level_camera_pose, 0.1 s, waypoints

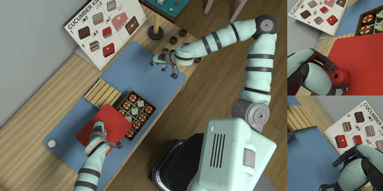R 75 944 454, 0 100 0, -89 0 45, 28, tips 13 11 104, 13 67 105, 6 37 62. L -168 976 159, 0 100 0, 27 -1 -96, 17, tips 14 -19 104, 14 -61 105, 6 -38 53. Base. Camera 1105, 1 95 31, 100 -1 0
R519736364500600500411500545028t500500500i500500500m500500500 L458744290500600500527499404017t500500500i500500500m500500500 B500500500

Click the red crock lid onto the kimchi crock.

R519736363500600500411500546028t500499500m500500499 L478744302500600500531500405002t503470488i503530488 B500501500
